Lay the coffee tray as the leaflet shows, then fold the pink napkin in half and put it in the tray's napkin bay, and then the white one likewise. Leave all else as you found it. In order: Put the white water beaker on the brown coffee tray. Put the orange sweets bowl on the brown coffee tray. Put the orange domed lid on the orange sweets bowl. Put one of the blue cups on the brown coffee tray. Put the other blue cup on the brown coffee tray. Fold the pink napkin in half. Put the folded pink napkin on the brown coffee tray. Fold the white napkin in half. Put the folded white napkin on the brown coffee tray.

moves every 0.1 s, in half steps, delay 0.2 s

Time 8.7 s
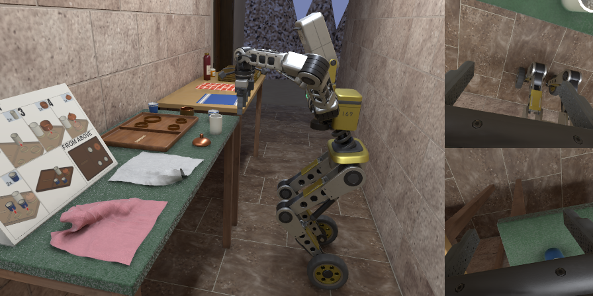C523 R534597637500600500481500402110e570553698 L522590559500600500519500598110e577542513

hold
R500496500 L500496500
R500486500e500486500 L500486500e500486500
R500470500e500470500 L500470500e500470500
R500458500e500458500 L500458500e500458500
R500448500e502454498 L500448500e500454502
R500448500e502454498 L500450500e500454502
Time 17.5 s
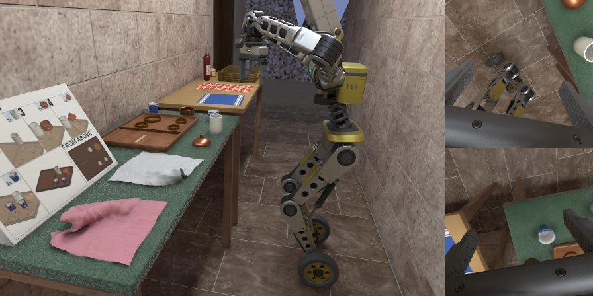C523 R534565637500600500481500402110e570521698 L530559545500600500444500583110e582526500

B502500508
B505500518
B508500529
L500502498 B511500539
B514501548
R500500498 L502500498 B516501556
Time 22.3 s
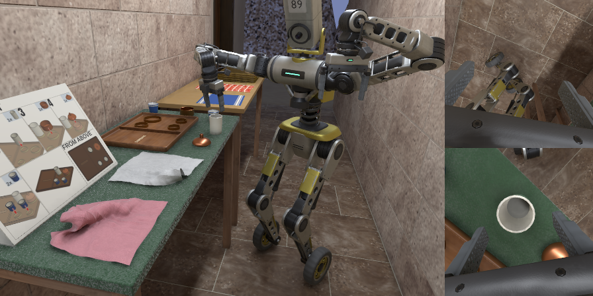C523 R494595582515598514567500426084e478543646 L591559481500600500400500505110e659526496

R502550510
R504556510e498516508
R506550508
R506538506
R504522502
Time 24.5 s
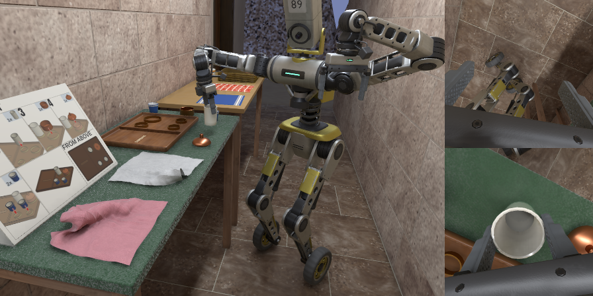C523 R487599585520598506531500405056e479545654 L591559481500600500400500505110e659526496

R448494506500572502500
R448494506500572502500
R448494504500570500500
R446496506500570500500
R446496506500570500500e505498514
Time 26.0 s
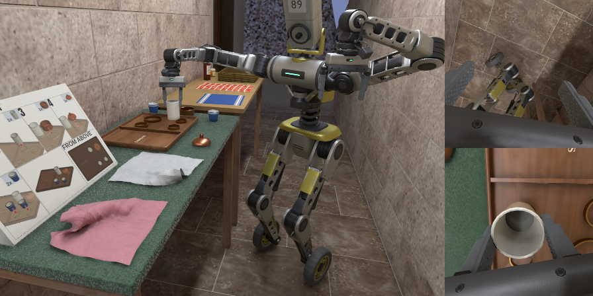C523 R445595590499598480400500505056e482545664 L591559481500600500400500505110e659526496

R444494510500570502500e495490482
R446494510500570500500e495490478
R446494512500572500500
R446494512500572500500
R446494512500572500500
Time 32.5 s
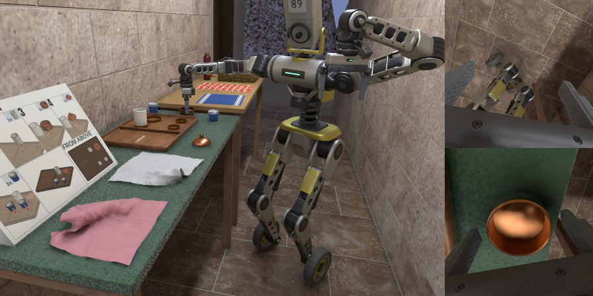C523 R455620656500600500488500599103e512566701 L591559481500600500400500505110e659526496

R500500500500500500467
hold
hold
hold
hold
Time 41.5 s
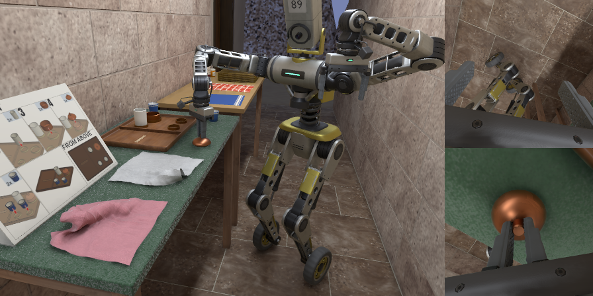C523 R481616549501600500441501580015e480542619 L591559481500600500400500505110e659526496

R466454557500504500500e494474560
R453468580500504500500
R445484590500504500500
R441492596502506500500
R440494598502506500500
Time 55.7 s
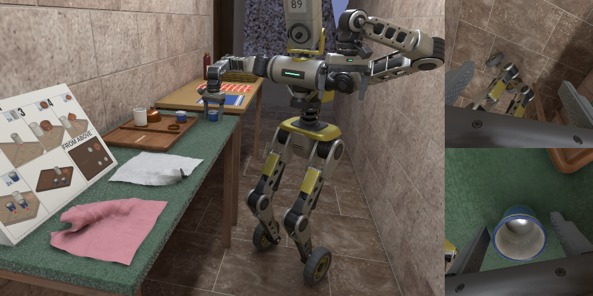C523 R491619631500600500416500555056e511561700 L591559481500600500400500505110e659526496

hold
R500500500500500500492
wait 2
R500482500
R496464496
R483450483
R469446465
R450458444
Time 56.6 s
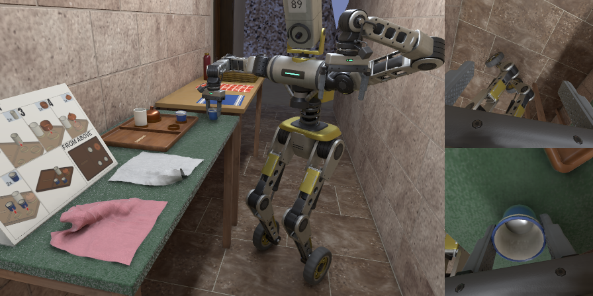C523 R491616631500600500416500555054e511561700 L591559481500600500400500505110e659526496

R437476430
R433486424
R433486424e441466424
R431484426
R427484431
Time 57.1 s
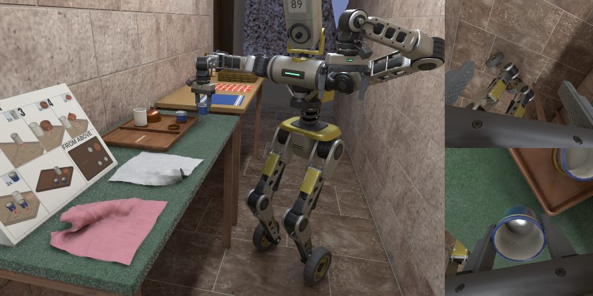C523 R478606616501600500416500555054e494555686 L591559481500600500400500505110e659526496

R422488439
R416492447
R418508457
R431526468
R457536484
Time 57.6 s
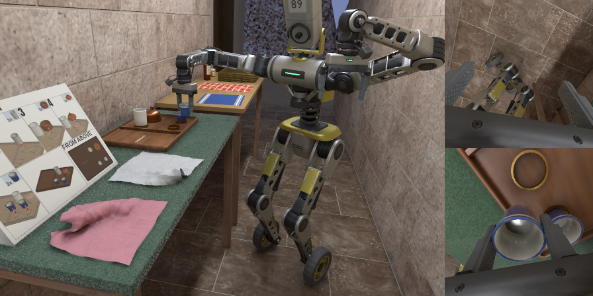C523 R455603597501600500416501555054e481548662 L591559481500600500400500505110e659526496

R482536495
R496522500e500498498
R500508502e500492498
R500500500e500498500
hold
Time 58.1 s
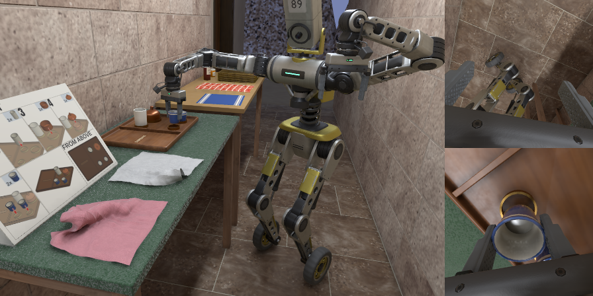C523 R447610594500600500416500555054e480549658 L591559481500600500400500505110e659526496

hold
R498504496
R494508492
R494510492
R496512496
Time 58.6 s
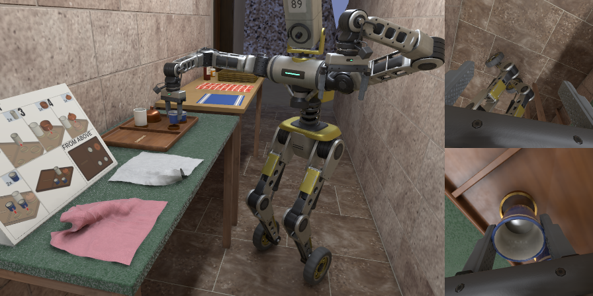C523 R447610593500600500416500555054e480549658 L591559481500600500400500505110e659526496

R498518498
R500524500
R502522500
R500518500
hold
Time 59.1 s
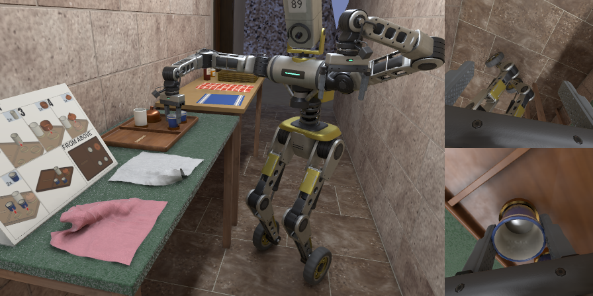C523 R446615592500600500416500555054e479550656 L591559481500600500400500505110e659526496

hold
R502500500
hold
R500500500500502500513
hold
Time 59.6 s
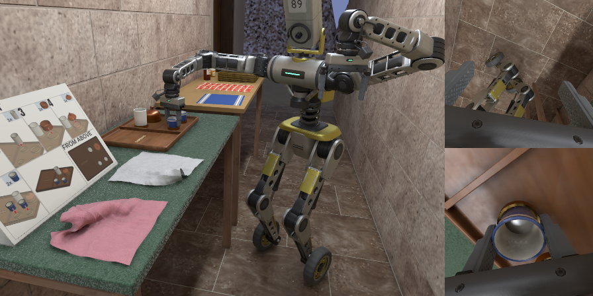C523 R446617592500600500416500555054e479551656 L591559481500600500400500505110e659526496

hold
hold
R500498500
R500484500
R502464500
R510438502
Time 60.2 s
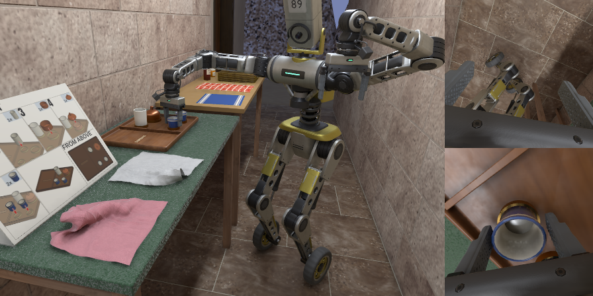C523 R446616592500600500417500555067e479551656 L591559481500600500400500505110e659526496

R524422503
R562440506
R596470509
R606488510
R598492508
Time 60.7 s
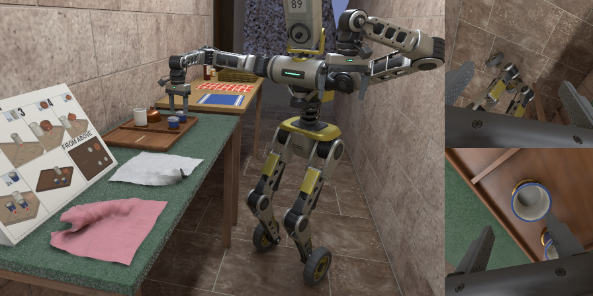C523 R456602593500600500417500555067e480547660 L591559481500600500400500505110e659526496

R574494505e507494514
R550496504e504494506
R526500503e502498502
Re502498502
hold
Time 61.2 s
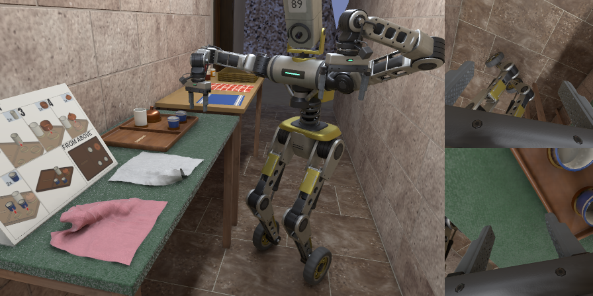C523 R476600595500600500417500555067e483546666 L591559481500600500400500505110e659526496

hold
B500500501
B500500509
B500500523
R500500498 B500500539
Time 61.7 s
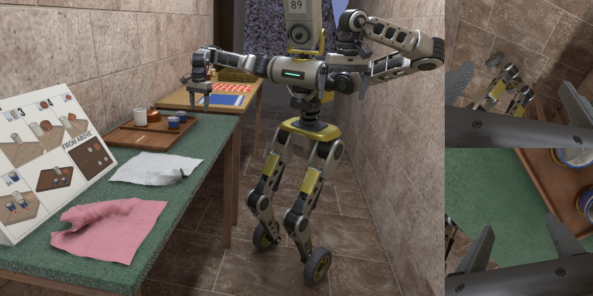C523 R476600594500600500416500555067e483546666 L592559481500600500400500504110e659526496

R500500496502498500500 L502500500 B500500553
L504500500 B500500563
R502500498500500500500 B500500568
B500500569
B500500565
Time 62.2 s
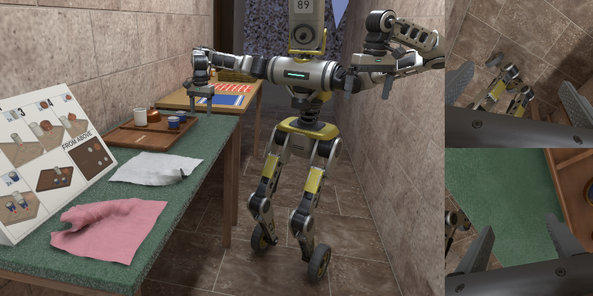C523 R480600572500600501408500538067e475546647 L614559482500600500401500486110e675526507

B500500557
R498500502 B500500544
L498500500 B500500529
B500500513
R498500502 L496500498 B503500502
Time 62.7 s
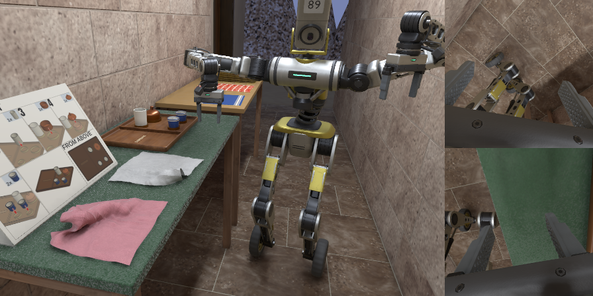C523 R489600549500600501402500519067e468546619 L640559488500600500406499466110e695527527

B509500499
B517500499
B524500500
B531500500
B538500501
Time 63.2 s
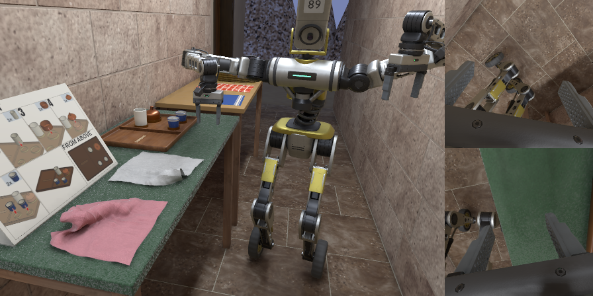C523 R487600542500600500402500518067e465546611 L638559483500600500406500465110e694526523

B544500500
B549500500
B554500500
L500500500 B559500500
B563500500
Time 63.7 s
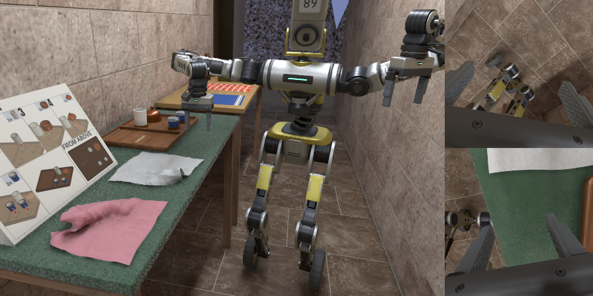C523 R478600523500600500402500517067e458546594 L629559464500600500406500465110e686526506

B567500500
B569500500
B571500500
B572500500
B572500500
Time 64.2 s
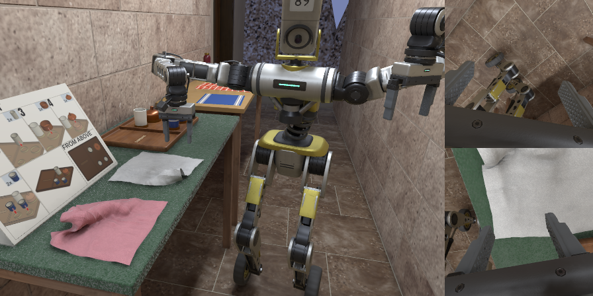C523 R463600490500600500402500517067e443546562 L614559431500600500406500465110e672526475

B572500500
B571500500
B570500500
B567500500
B564500500
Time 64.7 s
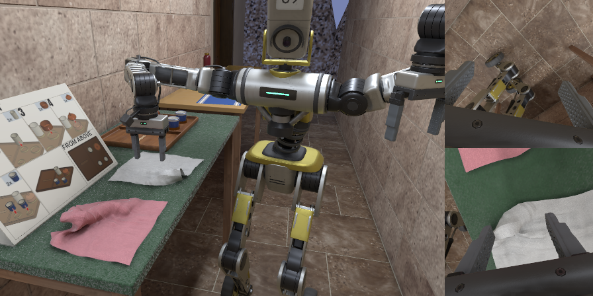C523 R445600451500600500402500517067e424546520 L596559392500600500406500465110e652526432

B559500500
B555500500
B550500500
B545500500
B538500500
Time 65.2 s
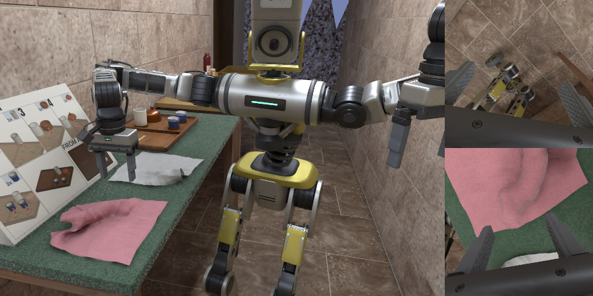C523 R433600425500600500402500517067e413546496 L584559366500600500406500465110e641526408

B532500500
B525500500
B518500500
B511500500
hold
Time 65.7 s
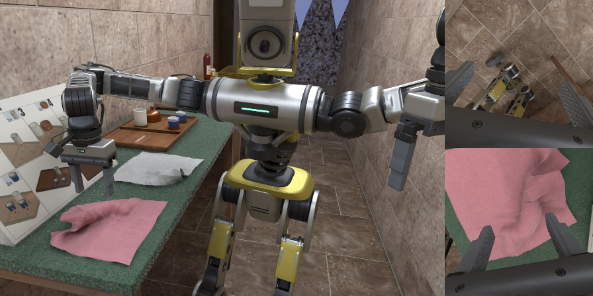C523 R425600408500600500402500517067e404546477 L576559349500600500406500465110e632526389

B501500493
B500500481
L498500500 B500500468
R498500502 B500500456
L498500500 B500500445
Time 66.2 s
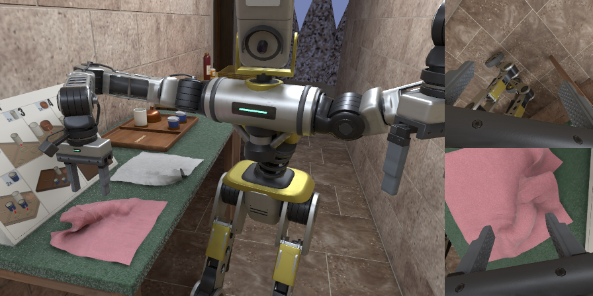C523 R422600412500600500403500522067e404546482 L570559346500600500405500470110e628526383

B500500437
B500500431
B500500426
B500500423
L498500500 B500500423
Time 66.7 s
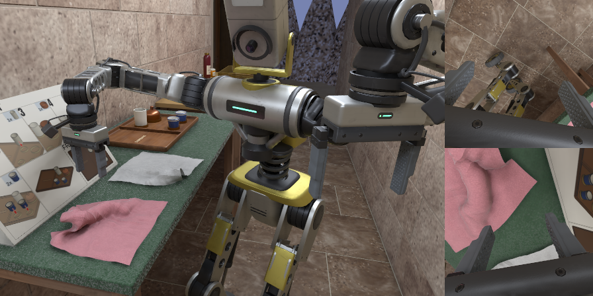C523 R413600441500600500411500545067e412546513 L540559341500600500400500493110e606526363

B500501425
L500500500 B500501430
B500500437
B500499445
B500500455
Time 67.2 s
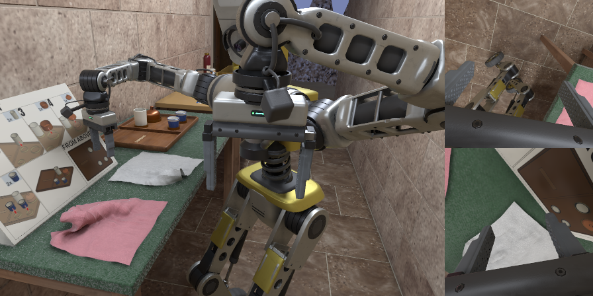C523 R411600474500600500426500567067e430546543 L507559343500600500402500520110e575526347

L502500500 B500500466
B500500479
R500500498 L502500498 B500500491
L502500500
R500500498
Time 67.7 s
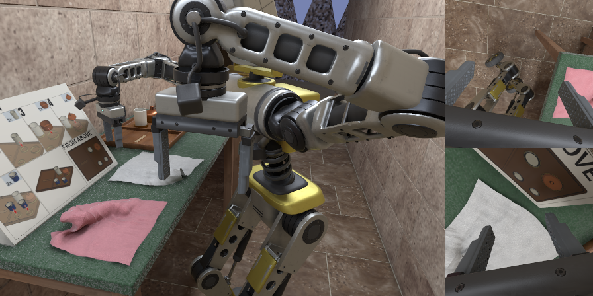C523 R413600487500600500434500575067e439546554 L494559347500600500405500531110e562526343

hold
L500500500
hold
hold
R511502486500494500500 L492508506500514500497
R527504469500488500494 L482518513500532500490e484514491
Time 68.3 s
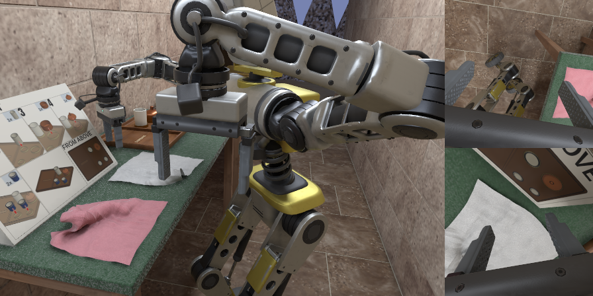C523 R413600487500600500434500575067e439546554 L494559347500600500405500531110e563526343

R546508448500482500500 L473532519500554500500e471522485
R562510432500476500492 L463542525500572500492
R573512417500470500500 L455548532500586500500
R579514411500468500496 L453552536500594500492
R581514409498466500500e465480405 L453554534500596500500
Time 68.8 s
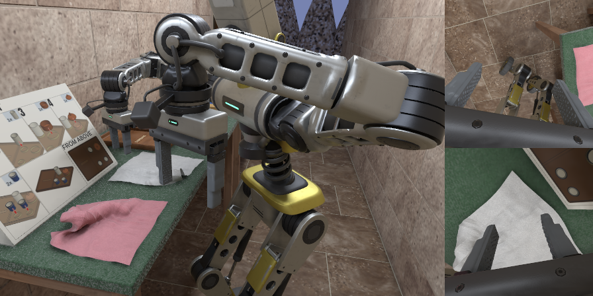C523 R426602472500600501421500561056e433544543 L486568353500600500435500576092e555529340

R583512409498466500495 L451554534500594500492
R581512409500466500500 L451552536500594500500e450496500
R581514411500468498496 L451554536500596502492e448500502
R575512415498470498500 L453554536500596502500e446502504
R567510424498472500500 L453552534500596500492
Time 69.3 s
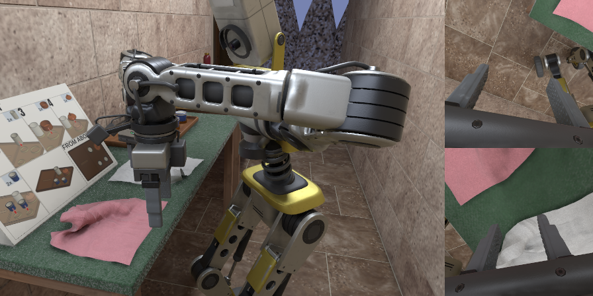C523 R448606447500600501406499534043e425540514 L473583362500600500518500598068e541529340

R550508442498478500500 L451552534500594500500
R535506463500486500500 L451554534500594500492
R515502481 L451552536500596500500e440516510
L453552536500594502493e440516514
R500500500498500498500 L455550534500590502500e444522514
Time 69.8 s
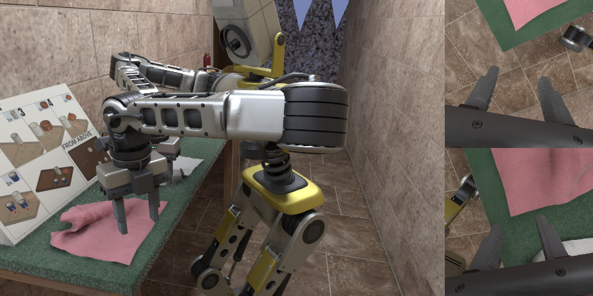C523 R460608434499600501402499518043e425540495 L460597372501600500588500548052e525533342

L459544530500580500497e448524514
L469534521500562500500e462518511
L481522515500542500500
L490510506500520502500
hold
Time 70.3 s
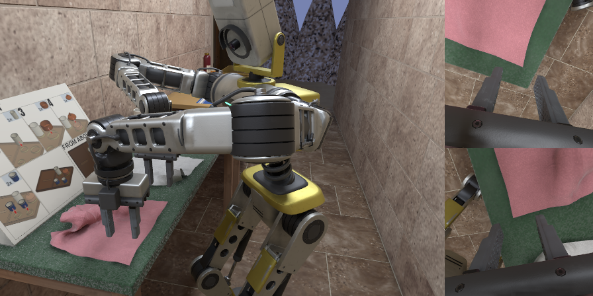C523 R460608434500600500402500518043e425540496 L451607378501600500599499488042e514537345

hold
L500500500500500500500
hold
R500502500 L500502500
R500516500500500502500 L502516502
R500534500 L502532502502502500500
R498550498502502502500 L500548504502502502500
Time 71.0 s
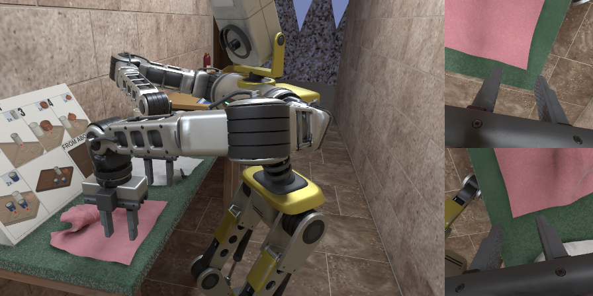C523 R460608434500600500402500518043e425541496 L450608379500600500598500482042e512538345

R498558498502504502500 L500558504500502502500
R498550498 L502550504500502502500
R500536500 L500538502e494514500
R500528500 L500528500e494506502
R500524500500500500492 L500524500500500500493
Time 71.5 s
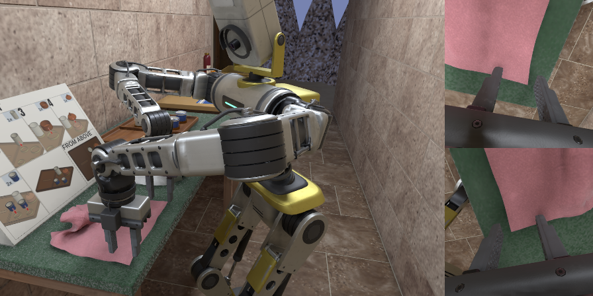C523 R460620433498600501402498519043e425547493 L451620380499600500598501481042e511544345

R498516500 L498516500
R498510500500498500490 L498510500500500500493
L496510500
R500510500500498498490 L498510500500498498490
R498510502500498498490 L496510500500498498490
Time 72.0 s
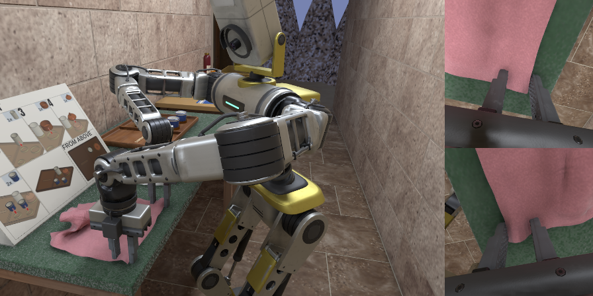C523 R459624433497600501402497519029e425549492 L450624380498600500598503481028e510545345

R498512502500498498493 L498510500500498498494
hold
R498512502502498496496 L498510498500498498495
L496510498
R498512502502498498495 L496512496500498498495
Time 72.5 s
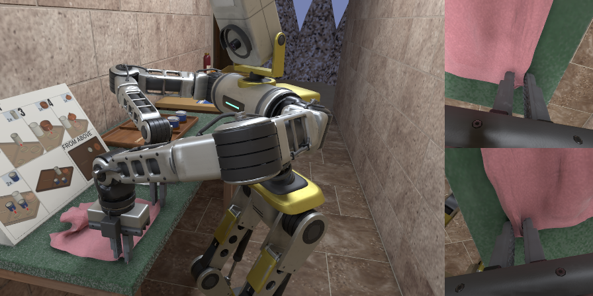C523 R458624433496600500402497518007e424549493 L449624381497600501598503482007e509545346

R496512502
R494512504 L496510496
R494506504 L496504496500502498500
R494500504502504500500 L498500496
L498498496498502500500
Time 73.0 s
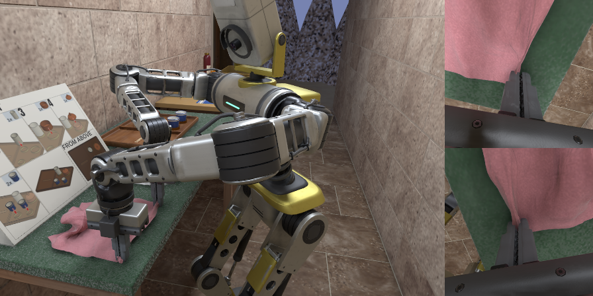C523 R458624433498600500401498517002e424549493 L448624381498600501599502483002e508546346

hold
R500500504
hold
hold
R492486504 L492486498
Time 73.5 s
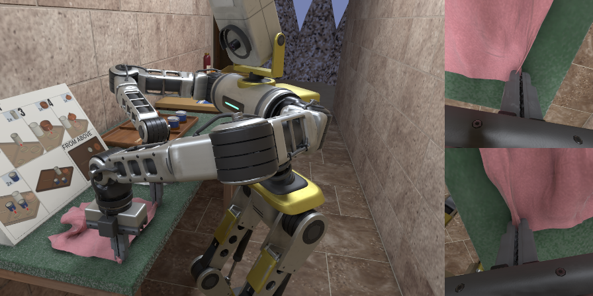C523 R457624433498600500402498518002e424549494 L448624381498600501598502482002e508545346

R484468507e499476518 L482468501
R472448511e499466530 L468446505500500500500
R464436511e499464538 L460434507500502500500
R454428512500502498500 L452428508
R448428512 L446426508
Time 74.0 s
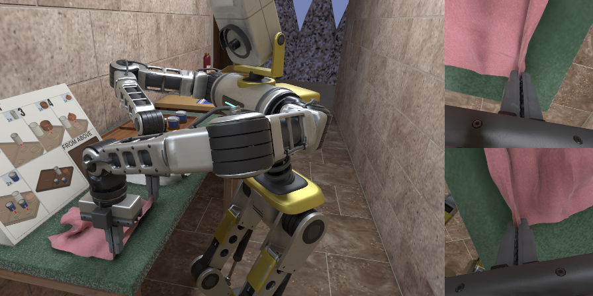C523 R454617434498600500402498518002e424545497 L445618382499600501598502482002e506543348

R444430514 L440426510500500508500e475470529
R438432514 L436426510501500518500
R430432515 L428424511503500526500
R422432515 L420426511503500528500
R416434515502502498500 L416428513505500530500
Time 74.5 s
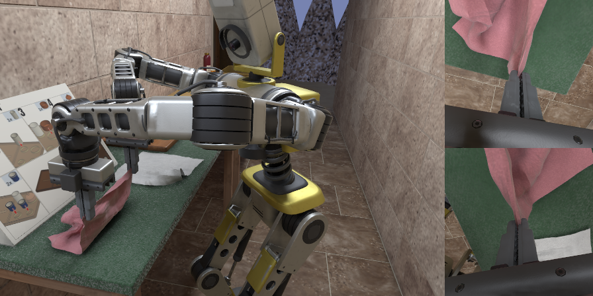C523 R438597438499600500402499519002e425536509 L428597385490600502598510481002e499535356

R417434517 L414428513505500530500e477480531
R416436515500500500500 L414428513503500528500
R416434515 L414428513503500528500
R416436515500500500500 L416430511505500530500
R422442513 L422438511505500528500
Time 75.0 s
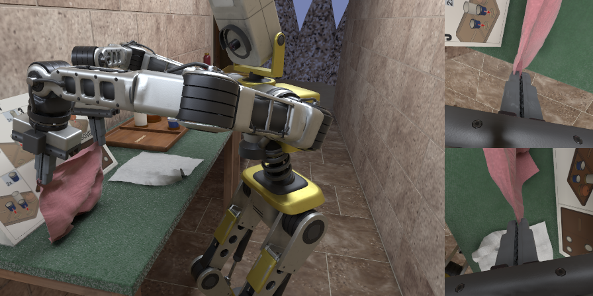C523 R416579442500600500402500520002e427532513 L406578389466594507592534481002e492532364

R440464510502500500500 L438460508503500522500
R462492507 L460486505501498516500
R490520502 L490516498500498510500
R514540497 L514538495500500502500
R536552495 L536550491500500492500e519506469
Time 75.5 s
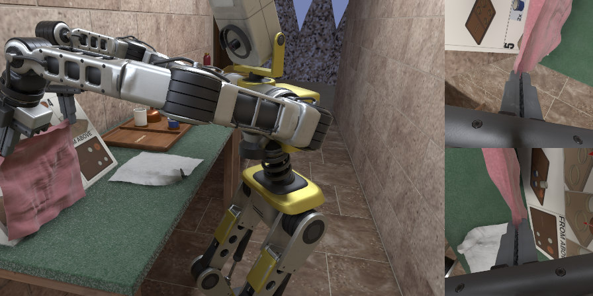C523 R401569445501600500402501520002e427530509 L391567392450586510584551483002e488532370

R550558492 L550556488497500484500e519502473
R560562490e496514512 L560562486495500478500
R564566490e496514508 L566568486495500476500
R566568490e494518504 L568570486495498476500
R568570490e494522498 L568570486495498476500
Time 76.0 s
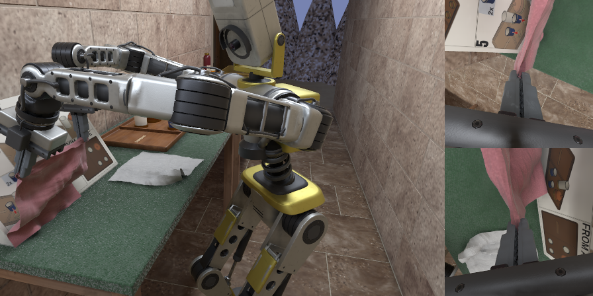C523 R412583442500600500402500519002e426535513 L402582390459591508589542481002e494535362

R568568490e494522494 L568570486495500476500
R568568490e493522486 L567570484495500476500
R570568487e493524480 L567570484495500476500
R570570489e495522474 L570572485495500476500
R568568490 L568570486495500476500
